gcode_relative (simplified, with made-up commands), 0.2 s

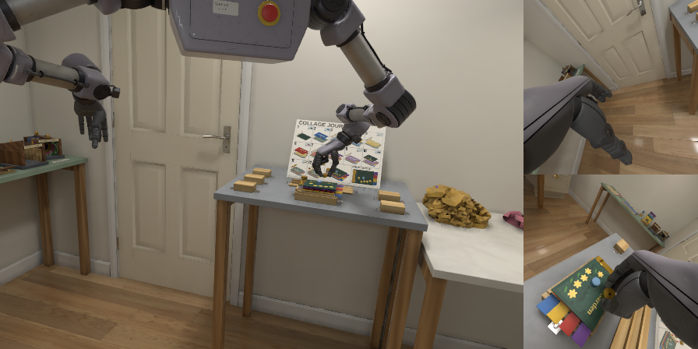R 373 -445 98, 0 -1 -100, 30 95 -1, 18, tips 15 29 124, 22 61 126, 5 62 125, -12 43 56, -28 40 51. L 291 342 216, 0 0 -100, -100 0 0, 96, tips 15 12 123, 26 -105 124, 5 -106 125, -16 -106 122, -40 -102 103. Base. Camera -815 146 400, 93 -26 -24, -26 -96 7

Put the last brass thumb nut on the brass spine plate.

T1 G91 G1 X-1.4 Y34.8 Z5.4 A0.2 B-0.1 C12.9 S2.7
